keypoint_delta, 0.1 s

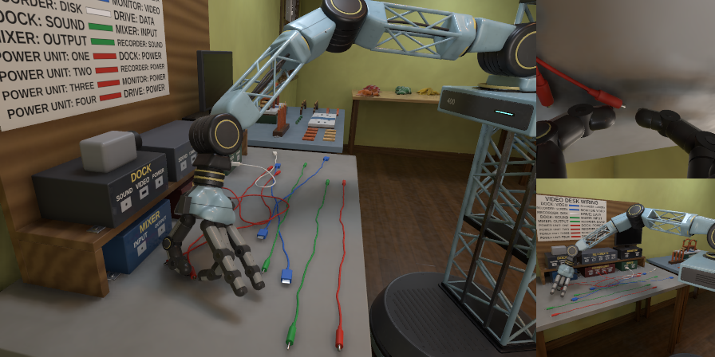R -133 406 532, -12 90 -41, 87 -10 -48, 22, tips 0 -24 158, 30 125 157, 0 21 160, -30 125 157. Camera 421, 1 35 94, 100 -2 0

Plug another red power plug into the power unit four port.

R500477508503502500512500499t500500500i500500500m500500500r500500500
